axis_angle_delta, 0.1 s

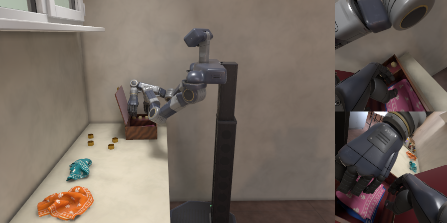R 527 -278 951, 0 2 -100, -14 99 2, 22, tips 15 28 124, 21 65 125, 4 66 126, -13 66 122, -28 68 110. L 413 -297 951, 0 0 -100, -14 99 0, 22, tips 15 -28 124, 21 -65 125, 4 -65 126, -13 -66 122, -28 -68 109. Base. Camera 72 1548 1542, 11 -95 -29, -99 -11 0

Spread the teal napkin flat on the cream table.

right position: 0.0 0.5 0.2; rotation: -0.96 -0.16 0.24 0.3; gripper: 2.2; thumb: 0.0 0.0 0.0; index: 0.0 0.0 0.0; middle: 0.0 0.0 0.0; ring: 0.0 0.0 0.0; little: 0.0 0.0 0.0
left position: 0.0 0.5 0.2; rotation: -0.98 -0.08 0.15 0.2; gripper: 2.2; thumb: 0.0 0.0 0.0; index: 0.0 -0.1 0.0; middle: 0.0 0.0 0.0; ring: 0.0 0.0 0.0; little: 0.0 0.0 0.0
base: -0.3 3.5 0.0
